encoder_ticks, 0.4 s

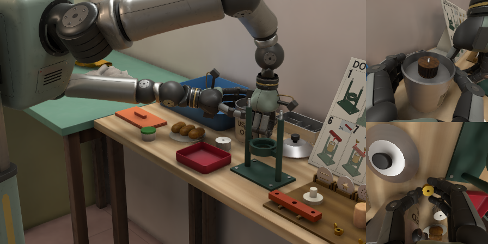R joints -54 120 29 95 -63 17 -59, 472 -484 896, -8 1 -100, -100 4 8, 19, tips 0 -17 144, 23 9 144, 0 20 147, -23 9 144. L joints 39 -12 -67 64 -6 -7 120, 554 -397 943, 41 -90 -13, -91 -41 -1, 102, tips 0 63 145, 23 -52 147, 0 -57 146, -23 -56 146. Torso joints 733. Base. Camera -899 -1193 1584, 75 54 -38, 57 -82 -2
1432,3416,2378,3133,1328,2240,1380,19,0,-17,144,23,9,144,0,20,147,-23,9,144,2492,1911,1290,2777,1982,1974,3418,102,0,63,145,23,-52,147,0,-57,146,-23,-56,146,733,0,0,2048

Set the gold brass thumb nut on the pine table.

1406,3442,2332,3129,1407,2236,1405,3,0,-7,140,23,10,144,0,5,143,-23,9,144,2492,1911,1290,2777,1982,1974,3418,86,0,53,146,23,-51,147,0,-51,146,-23,-52,146,733,0,0,2048
